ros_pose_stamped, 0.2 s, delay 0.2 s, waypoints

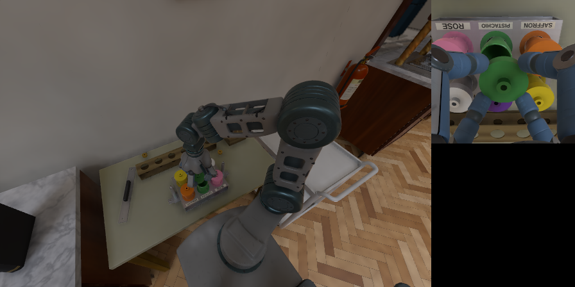R 337 18 163, 1 1 -100, 72 69 1, 50, tips 0 -34 157, 35 0 157, 0 35 157, -34 0 157. Base. Camera 7 124 752, 57 -32 -76, -49 -87 0
pose: {position: {x: 0.3371, y: 0.0182, z: 0.1631}, orientation: {x: 0.392, y: 0.920, z: 0.005, w: 0.001}}
gripper: {position: 0.0499}
thumb: {thumb_x: 0.0000, thumb_y: -0.0343, thumb_z: 0.1566}
index: {index_x: 0.0352, index_y: 0.0000, index_z: 0.1571}
middle: {middle_x: 0.0000, middle_y: 0.0347, middle_z: 0.1572}
ring: {ring_x: -0.0338, ring_y: 0.0000, ring_z: 0.1570}
base: {forward: 0.0000, left: 0.0000, turn_left: 0.000}

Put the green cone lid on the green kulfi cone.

pose: {position: {x: 0.3298, y: 0.0079, z: 0.1596}, orientation: {x: 0.392, y: 0.920, z: 0.002, w: -0.001}}
gripper: {position: 0.0352}
thumb: {thumb_x: 0.0000, thumb_y: -0.0276, thumb_z: 0.1545}
index: {index_x: 0.0242, index_y: 0.0000, index_z: 0.1535}
middle: {middle_x: 0.0000, middle_y: 0.0226, middle_z: 0.1531}
ring: {ring_x: -0.0223, ring_y: 0.0000, ring_z: 0.1528}
base: {forward: 0.0000, left: 0.0000, turn_left: 0.001}
